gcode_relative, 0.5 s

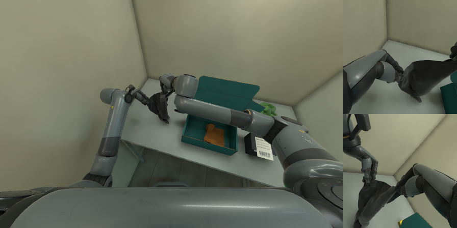R 578 37 265, 30 16 -94, 83 44 34, 0, tips 11 46 122, 23 47 124, 6 55 128, -12 43 118. L 586 144 172, 3 -67 -74, -96 -23 17, 0, tips 15 -41 125, 24 -51 125, 6 -52 126, -13 -48 121. Base. Head 0 54. Camera 123 0 684, 58 0 -81, 0 -100 0

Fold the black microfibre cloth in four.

T1 G91 G1 X2.2 Y-1.1 Z2.8 A0.7 B0.8 C-4.4 S0.0
T2 G91 G1 X6.3 Y6.0 Z14.0 A4.3 B-2.9 C-2.3 S0.0
